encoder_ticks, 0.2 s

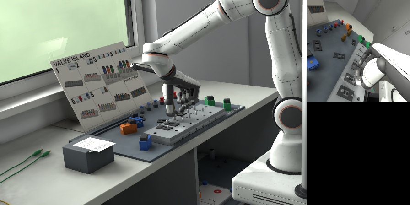R joints -18 4 116 -64 91 96, 500 0 60, 0 -2 -100, 0 -100 2, 10, tips 25 44 155, 25 87 157, 9 64 89, -15 61 80, -31 60 72. Torso joints 403. Base. Camera -564 1422 656, 61 -74 -29, -78 -62 -8
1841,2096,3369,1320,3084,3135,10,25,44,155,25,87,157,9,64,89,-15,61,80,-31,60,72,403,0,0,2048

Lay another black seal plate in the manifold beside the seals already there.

1842,2097,3368,1322,3084,3131,0,25,50,153,26,82,154,9,64,90,-15,62,79,-30,59,73,403,0,0,2048
